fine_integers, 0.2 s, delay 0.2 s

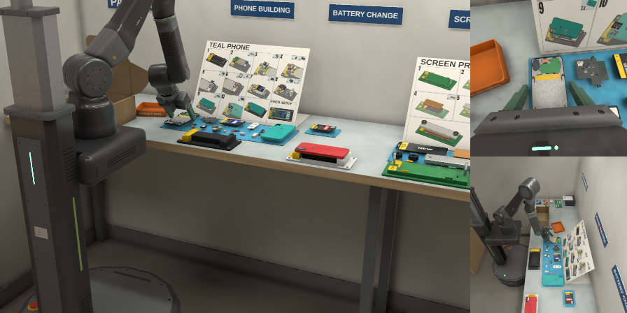R 475 -87 23, 59 -2 -81, -3 -100 0, 83. Camera -1311 -1083 646, 85 37 -36, 40 -92 0
47542,-8746,2275,29786,-376,9700,8300

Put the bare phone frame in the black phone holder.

47536,-8737,2312,29786,-371,9690,5800
